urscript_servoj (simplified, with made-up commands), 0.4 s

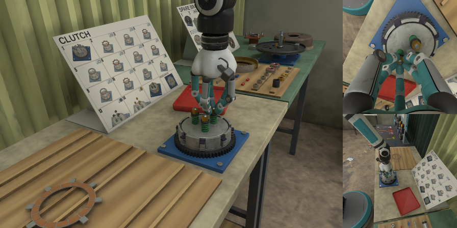R joints 5 35 111 0 33 12, 556 -43 98, 1 0 -100, 95 -30 1, 8, tips 0 -14 146, 14 3 146, 6 10 146, -6 8 145, -11 -2 146. Torso joints 733. Camera 331 532 398, 46 -76 -45, -87 -49 -6
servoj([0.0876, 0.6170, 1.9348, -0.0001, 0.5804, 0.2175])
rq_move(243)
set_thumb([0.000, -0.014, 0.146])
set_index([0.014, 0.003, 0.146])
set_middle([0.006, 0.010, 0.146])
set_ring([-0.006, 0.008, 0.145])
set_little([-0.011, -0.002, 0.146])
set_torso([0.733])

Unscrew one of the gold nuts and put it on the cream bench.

servoj([0.0852, 0.6148, 1.9373, -0.0021, 0.5877, -0.6367])
rq_move(255)
set_thumb([0.000, -0.003, 0.140])
set_index([-0.007, -0.007, 0.135])
set_middle([0.001, -0.005, 0.137])
set_ring([0.005, 0.001, 0.138])
set_little([0.004, 0.003, 0.137])
